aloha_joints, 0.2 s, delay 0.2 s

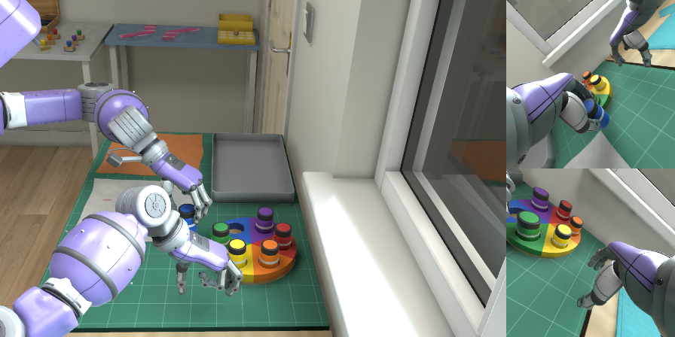R joints 106 47 -62 105 -130 84 -127, 611 -184 57, 0 0 -100, 100 -4 0, 69, tips 15 5 124, 24 88 125, 6 89 125, -10 40 66. L joints 119 33 -76 110 52 -72 52, 582 2 92, 13 -7 -99, -89 43 -14, 33, tips 15 -22 124, 24 -71 125, 6 -71 125, -10 -42 56. Torso joints 257. Base. Camera 559 -883 722, 15 85 -50, 99 -15 5
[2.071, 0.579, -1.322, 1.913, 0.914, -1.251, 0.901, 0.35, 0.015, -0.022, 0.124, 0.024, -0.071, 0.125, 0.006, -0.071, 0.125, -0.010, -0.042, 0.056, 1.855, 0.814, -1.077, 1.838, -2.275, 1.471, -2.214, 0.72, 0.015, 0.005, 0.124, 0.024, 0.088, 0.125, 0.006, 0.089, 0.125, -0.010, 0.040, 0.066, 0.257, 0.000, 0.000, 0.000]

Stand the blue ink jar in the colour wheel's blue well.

[2.072, 0.525, -1.301, 1.566, 0.973, -1.117, 0.671, 0.20, 0.016, -0.038, 0.120, 0.023, -0.062, 0.123, 0.006, -0.063, 0.122, -0.010, -0.042, 0.056, 1.854, 0.815, -1.077, 1.838, -2.276, 1.470, -2.214, 0.72, 0.015, 0.004, 0.124, 0.024, 0.088, 0.125, 0.006, 0.089, 0.125, -0.010, 0.040, 0.065, 0.258, 0.000, 0.000, 0.000]
